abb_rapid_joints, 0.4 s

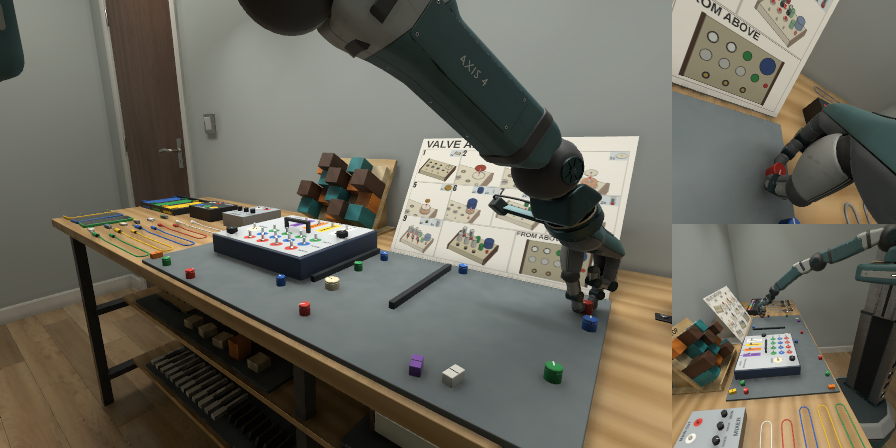R joints 60 99 27 15 0, 453 -649 27, 2 -3 -100, 50 -87 4, 3, tips 15 34 124, 16 61 125, 6 44 65. Torso joints 818. Base. Camera -104 -406 266, 94 23 -23, 24 -97 -1
MoveAbsJ [60.0,99.3,26.8,14.5,0.1], vmax, fine, tool0;
g_MoveTo 3.2;
Set_thumb [15.0,34.5,123.9];
Set_index [15.8,61.3,125.1];
Set_middle [6.4,44.0,64.9];
Set_torso [818.0];
Set_base [0.0,0.0,0.0];

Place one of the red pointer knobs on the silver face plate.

MoveAbsJ [58.6,85.8,49.9,4.9,0.0], vmax, fine, tool0;
g_MoveTo 0.0;
Set_thumb [16.3,40.7,122.0];
Set_index [16.5,55.3,122.7];
Set_middle [6.3,44.0,62.8];
